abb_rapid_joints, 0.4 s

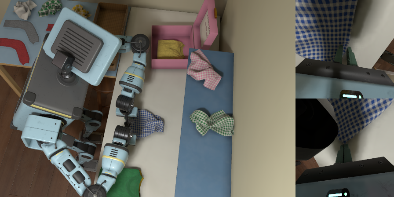R joints 108 46 -91 129 78 -81 -7, 386 -147 816, 1 11 -99, 100 0 0, 1. L joints 119 12 -107 114 80 -76 13, 372 0 793, 4 0 -100, -100 2 -4, 14. Torso joints 366. Base. Camera 578 -639 2399, -7 43 -90, 99 13 -1
T_ROB_R: MoveAbsJ [107.8,46.1,-91.1,128.5,77.7,-81.2,-7.0], vmax, fine, tool0;
T_ROB_R: g_MoveTo 1.1;
T_ROB_L: MoveAbsJ [119.1,12.2,-106.6,114.2,80.0,-75.9,12.7], vmax, fine, tool0;
T_ROB_L: g_MoveTo 13.7;
Set_torso [366.0];
Set_base [0.0,0.0,0.0];

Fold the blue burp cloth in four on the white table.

T_ROB_R: MoveAbsJ [107.8,46.0,-91.1,128.4,77.8,-81.2,-7.0], vmax, fine, tool0;
T_ROB_R: g_MoveTo 0.5;
T_ROB_L: MoveAbsJ [118.9,12.2,-106.7,113.1,80.1,-75.8,11.8], vmax, fine, tool0;
T_ROB_L: g_MoveTo 8.1;
Set_base [-0.1,0.0,0.0];
